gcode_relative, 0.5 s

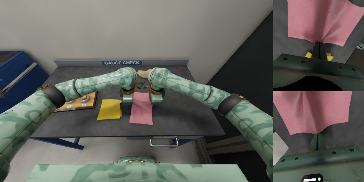R 432 -102 870, 1 -3 -100, 100 0 1, 2. L 434 37 870, 0 -2 -100, -100 1 0, 2. Base. Head 0 52. Camera 150 0 1343, 62 0 -79, 0 -100 0

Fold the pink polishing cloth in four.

T1 G91 G1 X-1.0 Y0.3 Z50.6 A0.0 B0.0 C0.0 S2.5
T2 G91 G1 X0.0 Y0.3 Z50.5 A0.0 B0.0 C0.0 S4.7
